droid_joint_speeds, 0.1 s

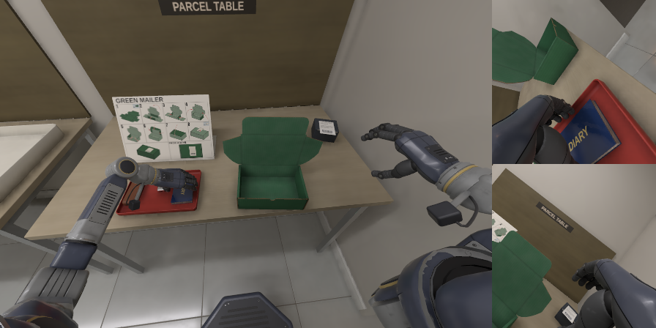R joints 80 32 -15 131 76 -91 -15, 382 -350 1149, 64 11 -76, 75 13 65, 75, tips 15 2 124, 21 92 125, 4 92 125, -12 92 122, -27 93 107. L joints 50 47 -63 74 76 -74 -89, 552 207 852, 34 0 -94, 0 100 0, 91, tips 13 7 124, 21 -99 125, 4 -99 125, -12 -100 122, -27 -96 106. Torso joints 587. Base. Head -6 47. Camera 112 -9 1448, 68 -8 -73, -11 -99 0

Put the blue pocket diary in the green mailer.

[-0.04, 0.01, -0.03, -0.01, -0.06, 0.02, 0.01, 0.22, 0.000, 0.000, 0.000, 0.000, 0.000, 0.000, 0.000, 0.000, 0.000, 0.000, 0.000, 0.000, 0.000, 0.000, 0.000, -0.04, -0.04, 0.00, -0.13, 0.00, 0.05, -0.11, 0.08, 0.004, -0.021, 0.002, 0.000, 0.020, 0.000, 0.000, 0.021, 0.000, 0.000, 0.016, 0.000, -0.001, 0.041, 0.020, -0.001, 0.000, 0.000, 0.00, 0.00, 0.00]
